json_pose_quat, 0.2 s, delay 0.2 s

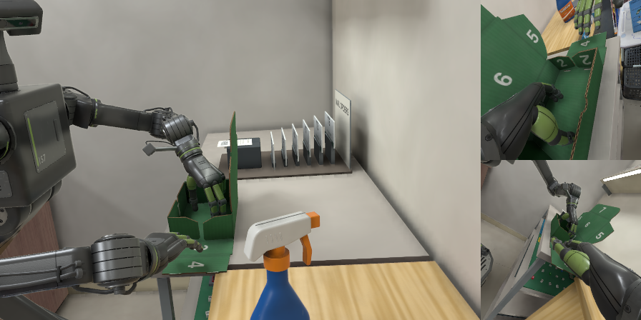R 417 -302 835, 7 39 -92, 18 90 40, 21, tips 69 88 86, 31 120 116, 5 127 122, -20 120 117, -43 102 101. L 464 -7 837, 1 0 -100, -69 73 -1, 75, tips 15 -2 124, 24 -91 125, 6 -93 125, -10 -40 66, -21 -39 59. Base. Camera 606 -1010 1272, -4 96 -29, 100 3 -7
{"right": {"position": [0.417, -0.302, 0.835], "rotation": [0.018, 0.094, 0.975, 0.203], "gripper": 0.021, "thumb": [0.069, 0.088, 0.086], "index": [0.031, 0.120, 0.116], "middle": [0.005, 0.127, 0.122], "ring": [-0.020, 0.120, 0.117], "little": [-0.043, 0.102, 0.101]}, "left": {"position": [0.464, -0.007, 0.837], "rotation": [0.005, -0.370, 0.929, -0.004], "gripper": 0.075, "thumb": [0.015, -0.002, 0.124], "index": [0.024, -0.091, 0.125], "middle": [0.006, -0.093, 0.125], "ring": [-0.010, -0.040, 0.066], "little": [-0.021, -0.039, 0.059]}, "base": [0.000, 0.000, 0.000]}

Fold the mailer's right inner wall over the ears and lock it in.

{"right": {"position": [0.415, -0.361, 0.794], "rotation": [0.022, 0.094, 0.966, 0.239], "gripper": 0.020, "thumb": [0.068, 0.089, 0.087], "middle": [0.005, 0.128, 0.122], "little": [-0.043, 0.102, 0.102]}, "left": {"position": [0.462, -0.006, 0.823], "rotation": [-0.001, -0.370, 0.929, 0.000], "gripper": 0.059, "thumb": [0.017, -0.012, 0.125], "middle": [0.006, -0.095, 0.126], "ring": [-0.010, -0.040, 0.065], "little": [-0.022, -0.039, 0.059]}}
